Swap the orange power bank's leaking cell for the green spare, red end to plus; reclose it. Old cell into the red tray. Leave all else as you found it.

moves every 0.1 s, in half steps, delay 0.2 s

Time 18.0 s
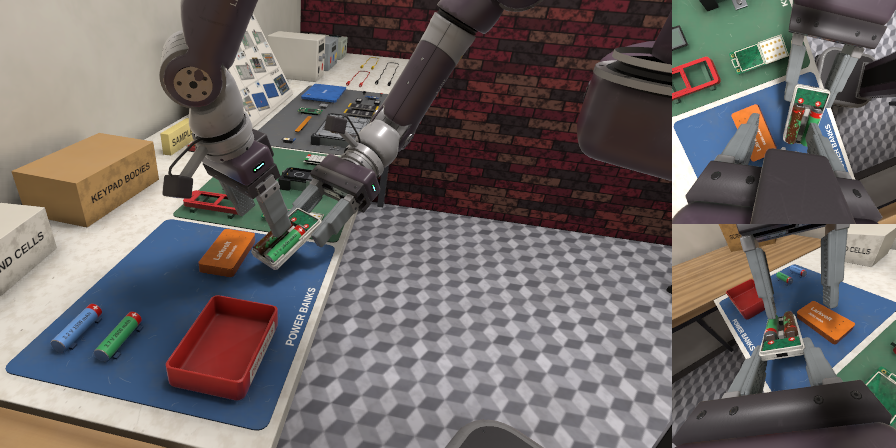C530 R493584391441550436427501568051e563496424 L482577387525593528573501432068e503464361

hold
hold
hold
L509510502501502501500
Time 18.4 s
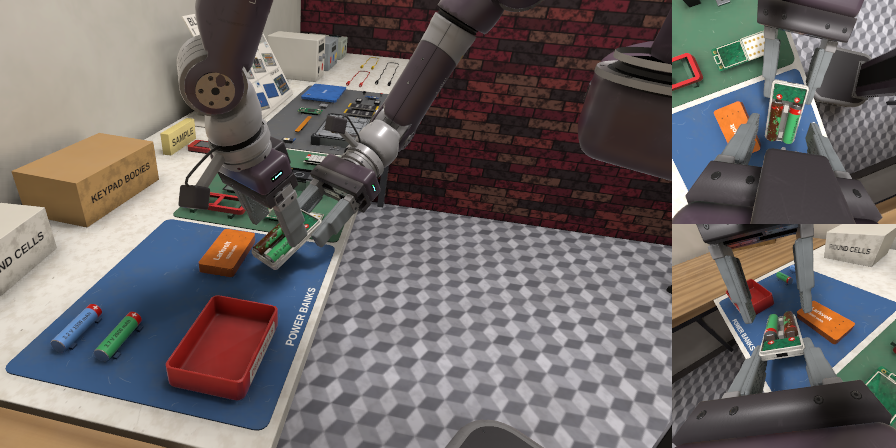C530 R493584391441550437427501568051e563496424 L485578384526593528573500432068e504464360

L512524505500502503500
L512528508
L510524509
L509514505
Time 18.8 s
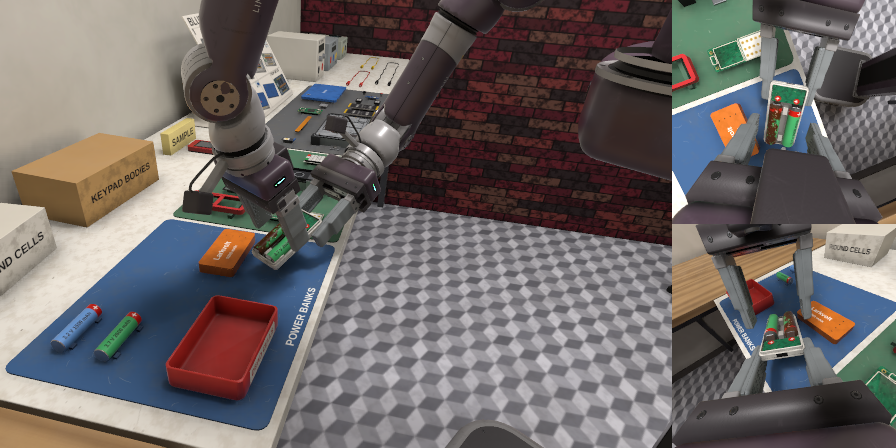C530 R493584391441550437427501568051e563496424 L486581385525593528572501431068e503467361

L504506501
L503500500
hold
L503498500500500500460
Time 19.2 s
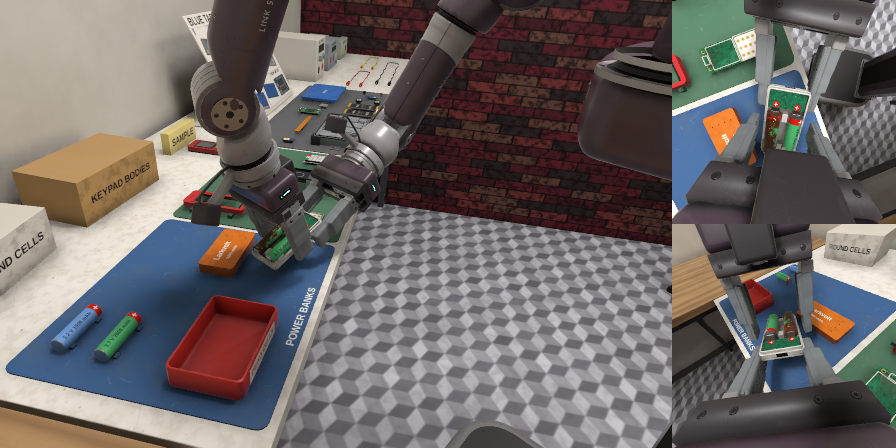C530 R493584391441550437427501568051e563496424 L487584386525593528572501431068e503469362

L503498500500500500460
L504498501500500500460
L506498500500500500490
L504498498500500500490
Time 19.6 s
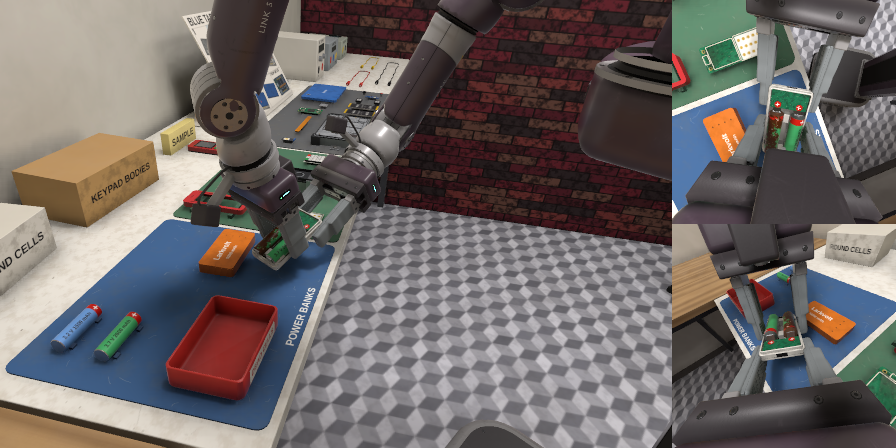C530 R493584391442550436427501568051e563496424 L487584386525593528572501431051e503469362

L504498498500500500490
hold
hold
hold
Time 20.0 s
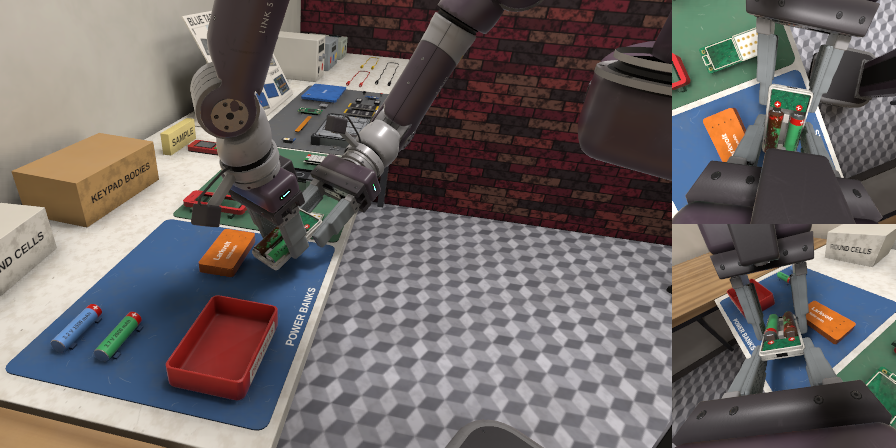C530 R493584391442550436426501568051e563496424 L487584386525593528573501431051e503469362

hold
hold
R501496501500502500517
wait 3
R512490508 L501500501494492503500
